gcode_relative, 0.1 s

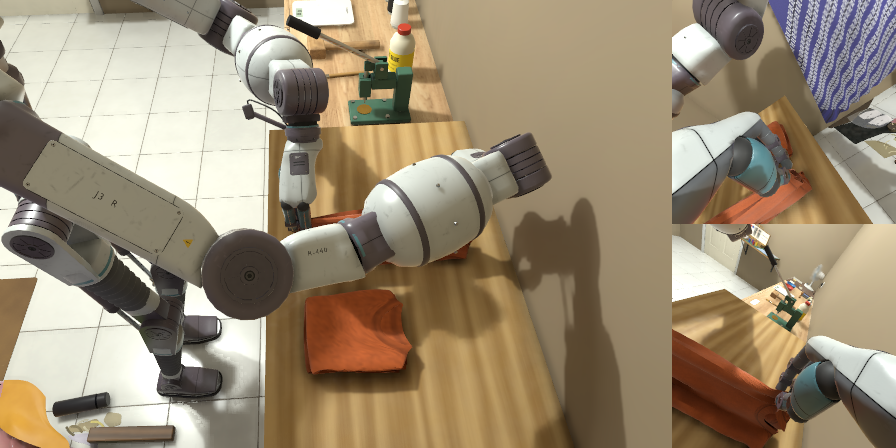R 780 -100 140, 0 -1 -100, 0 100 -1, 0, tips 23 51 152, 30 70 154, 5 67 153. L 452 -122 139, 1 0 -100, 0 100 0, 0, tips 20 -54 151, 30 -70 155, 6 -63 151. Base. Camera 485 -731 922, 4 60 -80, 100 -7 0

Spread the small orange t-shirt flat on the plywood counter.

T1 G91 G1 X0.0 Y-5.2 Z3.3
T2 G91 G1 X0.4 Y-4.7 Z1.8
